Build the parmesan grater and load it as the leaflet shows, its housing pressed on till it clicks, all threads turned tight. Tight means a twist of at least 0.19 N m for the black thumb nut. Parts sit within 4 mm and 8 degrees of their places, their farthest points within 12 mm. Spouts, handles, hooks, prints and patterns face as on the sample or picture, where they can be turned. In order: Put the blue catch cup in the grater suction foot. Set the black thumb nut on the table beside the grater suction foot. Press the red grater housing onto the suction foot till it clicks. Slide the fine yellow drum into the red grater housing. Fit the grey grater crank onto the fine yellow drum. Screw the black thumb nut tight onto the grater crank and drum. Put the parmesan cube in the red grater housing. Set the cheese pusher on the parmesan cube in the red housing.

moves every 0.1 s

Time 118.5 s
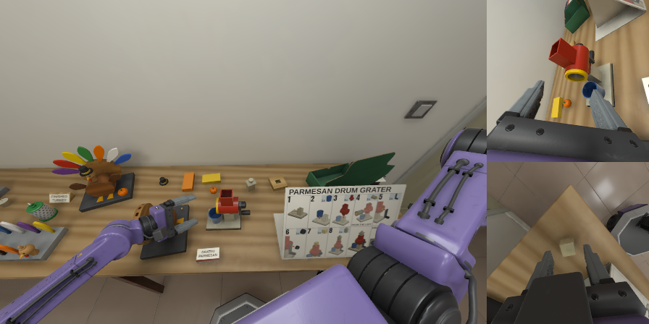C545 R662665309500600500447500415054e605549303 L456629322569539560502583444080e373604218

R499514500
hold
hold
hold
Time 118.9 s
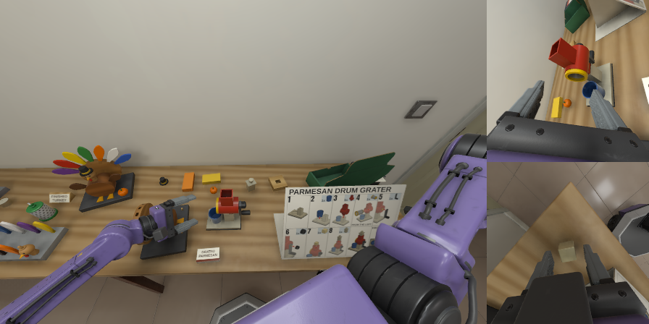C545 R662669309500600500447500415054e606551303 L456629322569539560502583444080e373604218

hold
R500500499500500500497
R500500499500500500496
R500500500500500500497
R500500500
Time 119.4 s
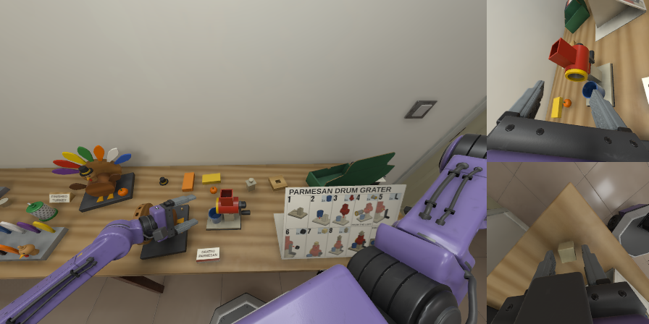C545 R662669309500600500447500415048e606551303 L456629322569539560502583444080e373604218

R500500500500500500497
hold
R500500500500500500497
hold
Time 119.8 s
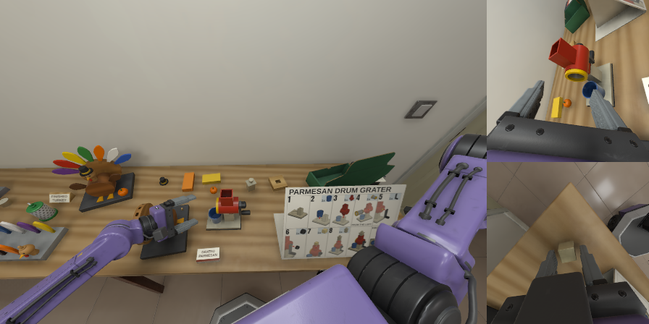C545 R662669309500600500447500415042e606552303 L456629322569539560502583444080e373604218

R500500500500500500497
hold
R500499500500500500497
hold
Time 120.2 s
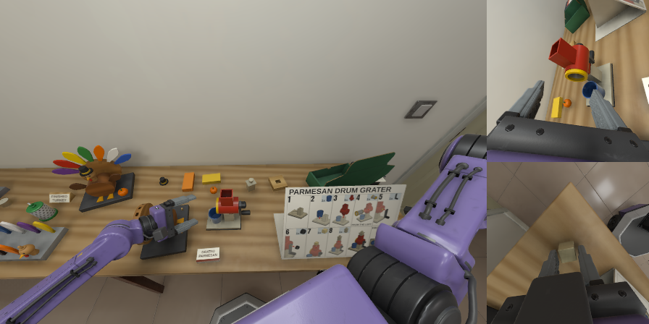C545 R662669309500600500447500415036e606552303 L456629322569539560502583444080e373604218

R500499500500500500497
hold
R500500500500500500497
hold
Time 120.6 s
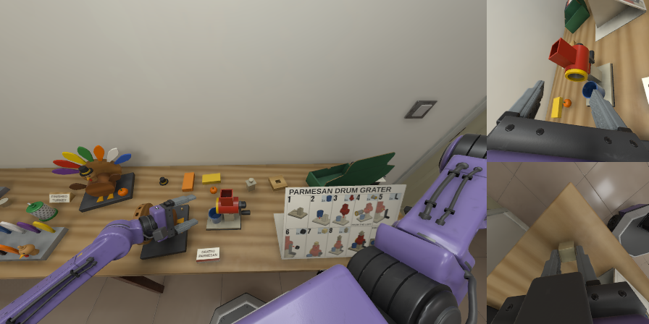C545 R662669309500600500447500415030e606551303 L456629322569539560502583444080e373604218

R500500500500500500497
hold
R500500500500500500497
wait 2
R500500500500500500496
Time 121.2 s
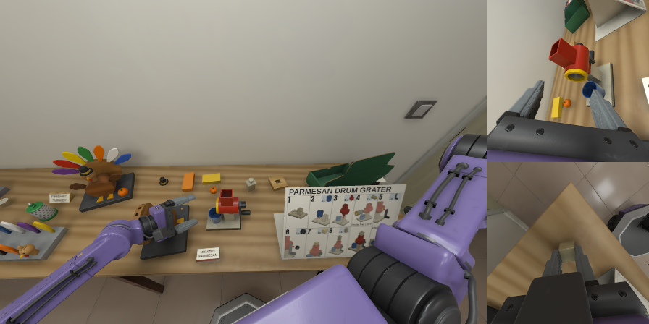C545 R662669309500600500447500415027e606552303 L456629322569539560502583444080e373604218

R500500500500500500509
hold
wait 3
R500490499
R500479500
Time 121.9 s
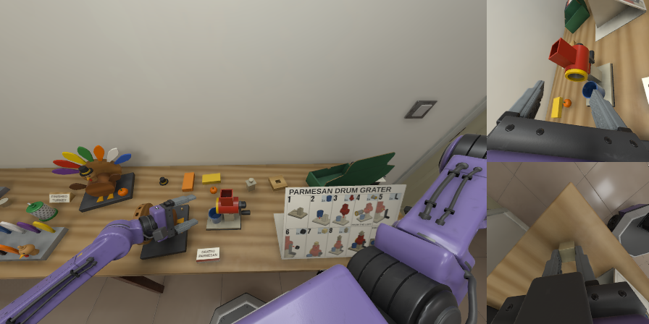C545 R662668309500600500447500415027e606551303 L456629322569539560502583444080e373604218

R500468500
R499461500
R498455500500499500500
R496449501500497500500
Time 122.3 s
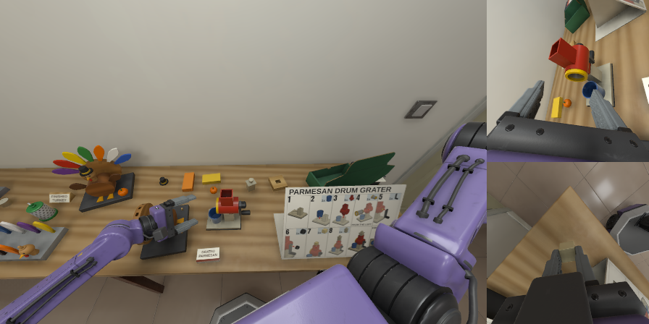C545 R662657309500600500447500415027e602544303 L456629322569539560502583444080e373604218

R493441503500494500500
R489433506500491500500
R485429510500487501500
R481427513499485501500
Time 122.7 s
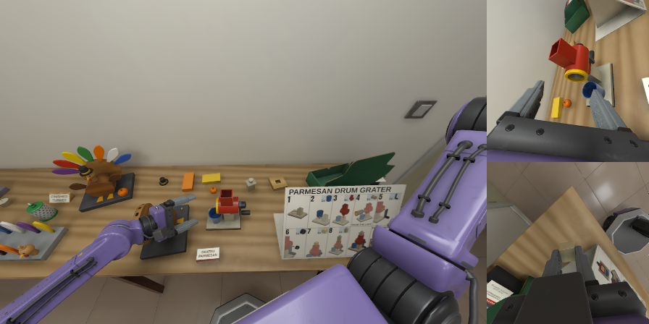C545 R659638310501600501455501411027e592532303 L456629322569539560502583444080e373604218

R477429518499482501500
R474431523499480500500e457469493
R469436528500477500500e457472492
R465440533500474500500e458475491
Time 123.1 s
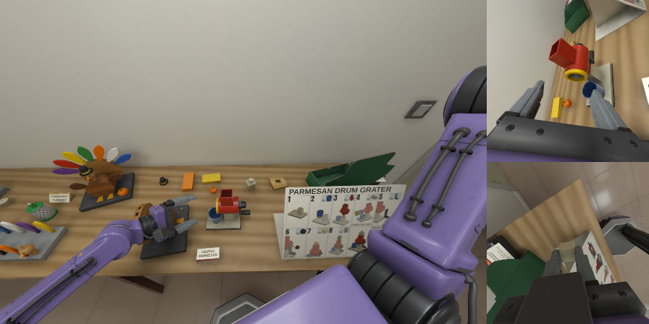C545 R652616317501600500474500404027e579521300 L456628322569539560502583444080e373604218

R460445537500471501500e460478490
R456450541500468501500e462482491
R453456544500466501500e460488497
R450462546500463500500e461492499
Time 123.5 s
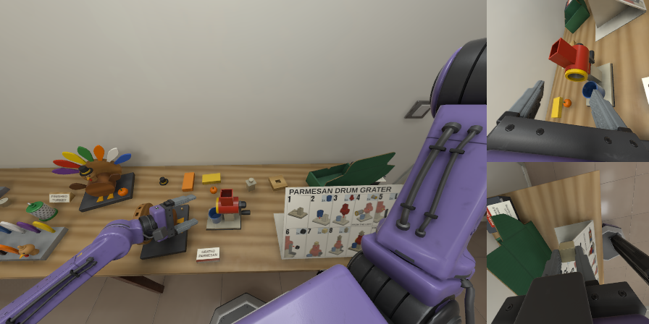C545 R639600329500600500506500400027e567515298 L456628322569539560502583444080e373604218

R447469548500461500500
R444475549500459500500
R441480549500458500500
R440485548500457501500
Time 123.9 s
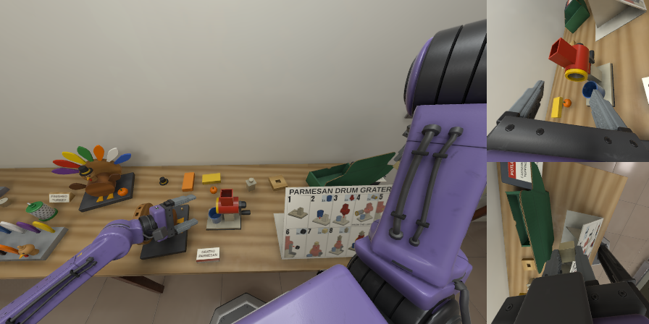C545 R625592342500600500541500409027e556513296 L456628322569539560502583444080e373604218

R438489546500455501500
R436493545500453501500e482499498
R434496543500451500500
R433499541500450500500
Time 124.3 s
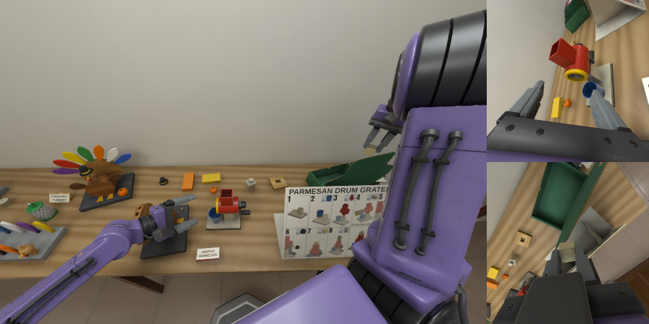C545 R603588358500600500583500444027e550512295 L456628322569539560502583444080e373604218

R431502537500448500500
R430504534501447501500
R430507529501445501500
R429508525501445501500e488502501
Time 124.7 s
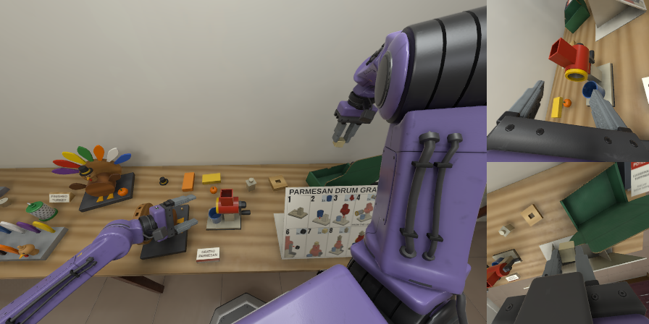C545 R584589367500600500600500491027e547513295 L456628322569539560502583444080e373604218

R430509520500444500500
R430510515500444500500
R431511509500444500500
R433511505501444500500
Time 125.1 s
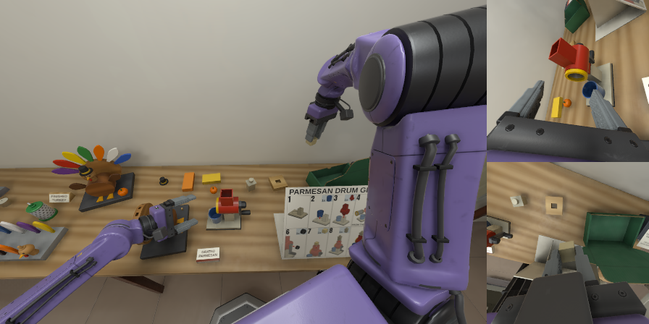C545 R559592374500600500583500556027e543513295 L456628322569539560502583444080e373604218

R434511499501444501500
R436510494500444501500e491498494
R436510488500444500500e491497492
R437510483500444500500e492497491
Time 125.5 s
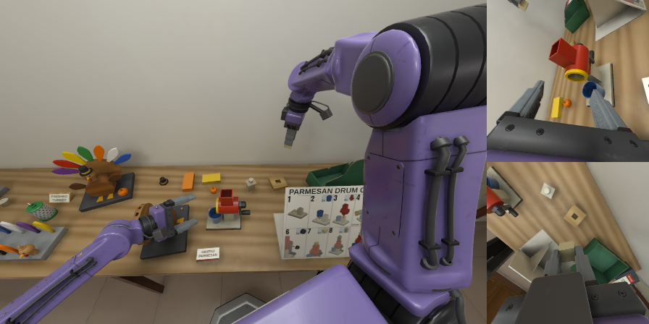C545 R541596373500600500543500590027e540513294 L456628322569539560502583444080e373604218

R438510478500444500500
R440510473500444500500
R442509467500444500500
R443509463500444500500
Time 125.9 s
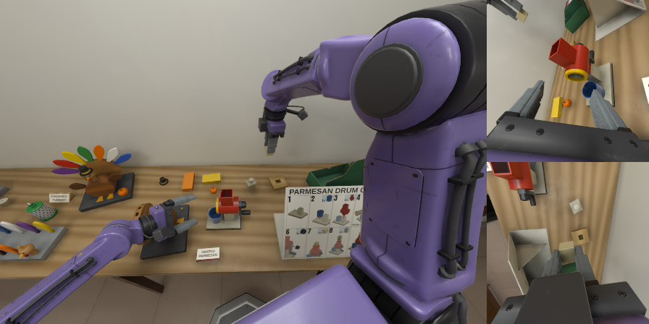C545 R520599365500600500476500597027e539511290 L456628322569539560502583444080e373604218

R444508458500444501500
R444509454500444501500
R445509450500445501500
R447511448500445500500
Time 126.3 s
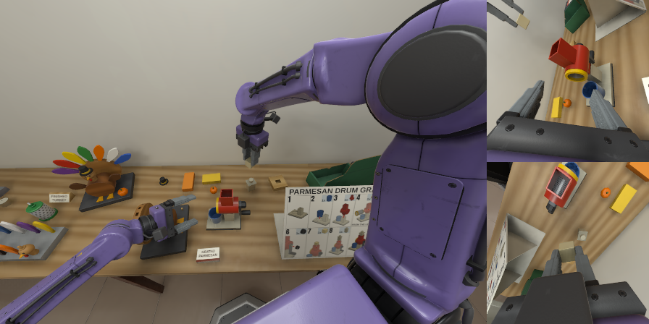C545 R505602354500600500430500571027e540509286 L456628322569539560502583444080e373604218

R448515448500445500500
R451520452500447500500
R461524464500456500500
R471525478500468500500
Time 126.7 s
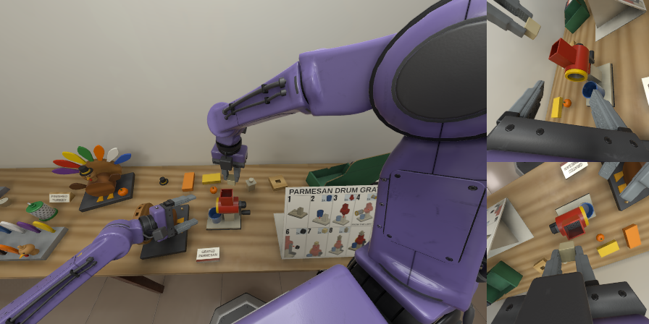C545 R489607338500600501402500520027e539510287 L456628322569539560502583444080e373604218

R483518490499481501500
R492511496
hold
hold
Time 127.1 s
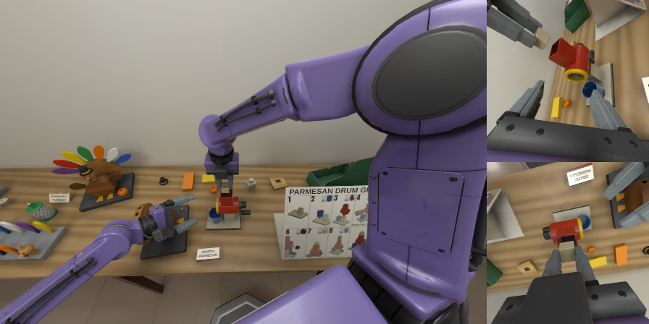C545 R483612334500600500400500498027e538511289 L456628322569539560502583444080e373604218

hold
hold
R500507500
R501514500
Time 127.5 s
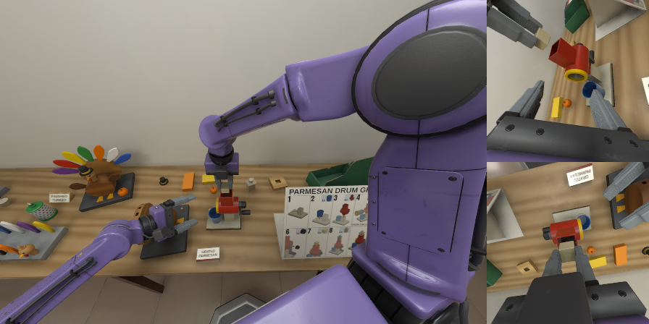C545 R483613334500600500400500498027e538512290 L456628322569539560502583444080e373604218

R501520500
R501523500501500500500
R501522500
R500520500
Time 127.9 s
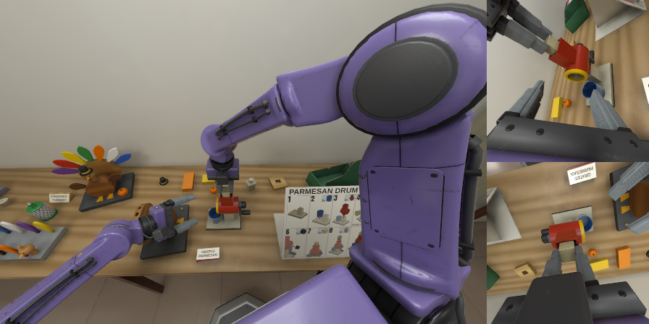C545 R483619334500600500400500498027e535513292 L456628322569539560502583444080e373604218

R500514500
R500507500500500500500
hold
hold
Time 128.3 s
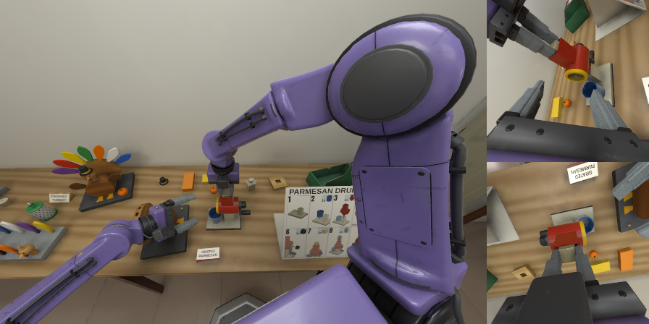C545 R483623334500600500400500498027e534514293 L456628322569539560502583444080e373604218

hold
R500500500500500500510
hold
hold
hold
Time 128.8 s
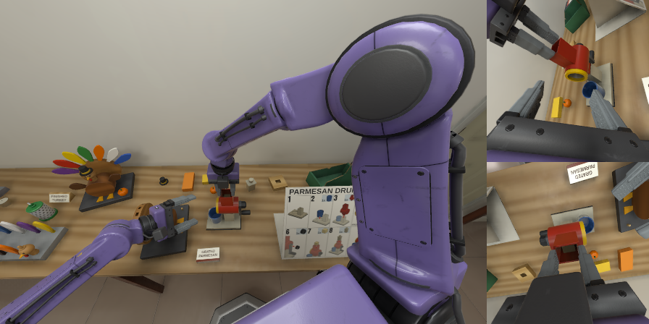C545 R483623334500600500400500498037e534514293 L456628322569539560502583444080e373604218

R501494501
R501484502e504495493
R506479513499497499511
R514482529498493498500
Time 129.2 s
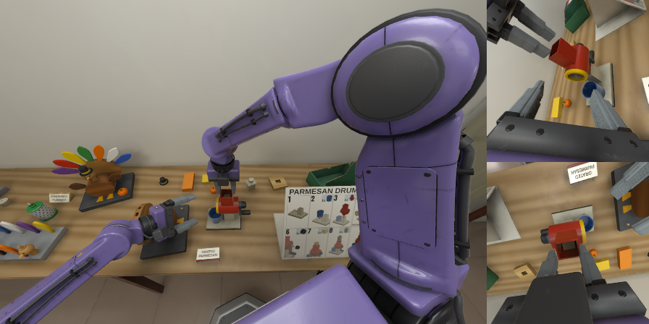C545 R483619335500600500400500498048e535513292 L456628322569539560502583444080e373604218

R522492544496484496500
R528506553492474495500
R532518556489466493500
R535526556486461493500
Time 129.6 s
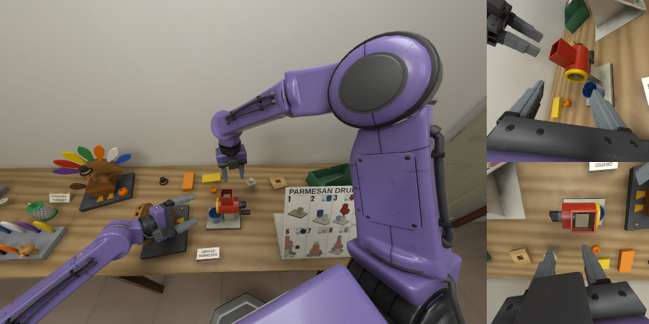C545 R490619349505600494403504474048e540520304 L456628322569539560502583444080e373604218

R536532554486460494500
R537535551487463496500
R536540546489472497500
R533545541493483498500
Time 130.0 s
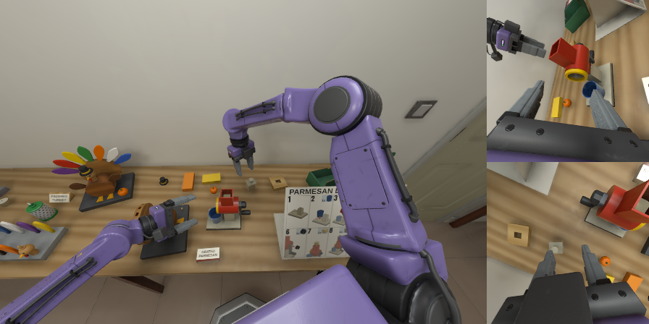C545 R501629366515597483421502438048e542536319 L456628322569539560502583444080e373604218

R526545532
R517541522
R509530512501499500500
R503518505
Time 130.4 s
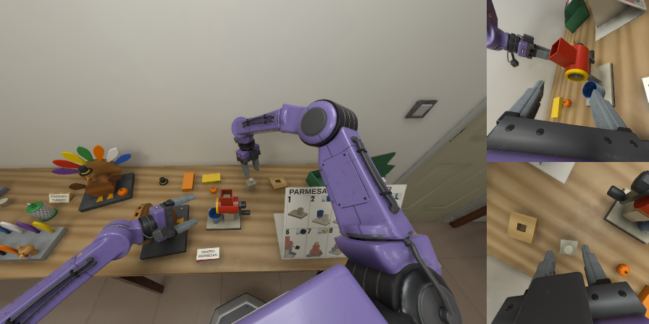C545 R508642374518596480426500433048e542548325 L456628322569539560502583444080e373604218

hold
hold
hold
hold
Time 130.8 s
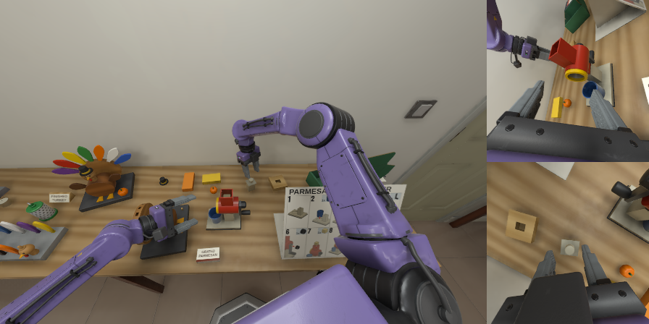C545 R508644375518597481426501433048e541549326 L456628322569539560502583444080e373604218

R499508500
R499516501
R499524501
R499527501499500501500
